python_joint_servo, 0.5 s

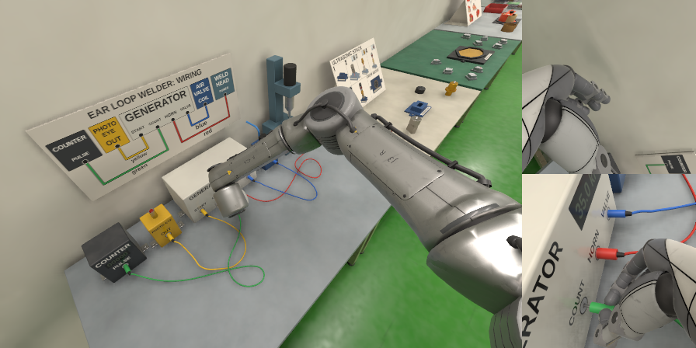R joints 78 48 -105 78 -129 54 4, 743 -278 40, 65 30 -69, -1 -91 -41, 0, tips 18 41 123, 19 62 123, 7 49 67, -11 47 60. L joints 14 54 38 121 -107 82 -73, 534 385 475, 62 -77 -14, -66 -61 44, 104, tips 9 10 133, 25 -112 135, 6 -113 135, -11 -113 131. Torso joints 742. Base. Camera 243 -50 704, 54 -45 -71, -70 -72 -7
right.servo_j([1.365, 0.832, -1.828, 1.366, -2.249, 0.946, 0.065])
right.gripper.move(0.000)
right.move_thumb(0.018, 0.041, 0.123)
right.move_index(0.019, 0.062, 0.123)
right.move_middle(0.007, 0.049, 0.067)
right.move_ring(-0.011, 0.047, 0.060)
left.servo_j([0.240, 0.946, 0.672, 2.112, -1.871, 1.426, -1.266])
left.gripper.move(0.104)
left.move_thumb(0.009, 0.010, 0.133)
left.move_index(0.025, -0.112, 0.135)
left.move_middle(0.006, -0.113, 0.135)
left.move_ring(-0.011, -0.113, 0.131)
torso.move(0.742)
base.move(0.000, 0.000, 0.000)

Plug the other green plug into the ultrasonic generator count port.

right.servo_j([1.362, 0.825, -1.827, 1.344, -2.244, 0.938, 0.052])
right.move_thumb(0.021, 0.064, 0.111)
right.move_index(0.024, 0.041, 0.111)
right.move_middle(0.007, 0.048, 0.068)
left.servo_j([0.240, 0.946, 0.670, 2.111, -1.872, 1.426, -1.266])
